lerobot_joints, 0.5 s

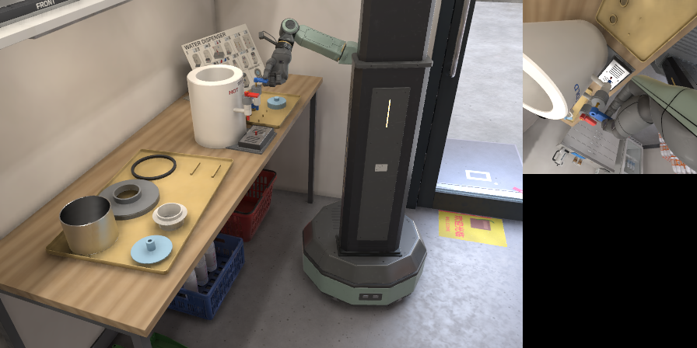R joints -79 -2 112 53 -97 110, -66 441 1039, -95 30 0, 0 0 -100, 0, tips 20 43 148, 22 67 150, 8 54 76, -13 52 67. Torso joints 771. Base. Camera -1681 362 1683, 83 6 -55, 4 -100 -4
{"j1.pos": -79.3, "j2.pos": -1.5, "j3.pos": 112.1, "j4.pos": 53.1, "j5.pos": -97.1, "j6.pos": 110.4, "grip.pos": 0, "thumb_x.pos": 19.7, "thumb_y.pos": 43.2, "thumb_z.pos": 147.8, "index_x.pos": 21.8, "index_y.pos": 67.4, "index_z.pos": 149.9, "middle_x.pos": 8.0, "middle_y.pos": 53.8, "middle_z.pos": 76.1, "ring_x.pos": -13.3, "ring_y.pos": 52.1, "ring_z.pos": 67.3, "t1.pos": 771.4, "forward.pos": 0.0, "left.pos": 0.0, "turn_left.pos": 0.0}

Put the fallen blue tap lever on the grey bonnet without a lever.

{"j1.pos": -79.2, "j2.pos": -1.2, "j3.pos": 113.3, "j4.pos": 53.3, "j5.pos": -98.1, "j6.pos": 111.6, "grip.pos": 0, "thumb_x.pos": 20.7, "thumb_y.pos": 50.9, "thumb_z.pos": 145.5, "index_x.pos": 23.0, "index_y.pos": 59.2, "index_z.pos": 147.3, "middle_x.pos": 8.0, "middle_y.pos": 53.2, "middle_z.pos": 76.7, "ring_x.pos": -13.3, "ring_y.pos": 52.2, "ring_z.pos": 67.3, "t1.pos": 771.3, "forward.pos": 0.2, "left.pos": 0.0, "turn_left.pos": 0.0}
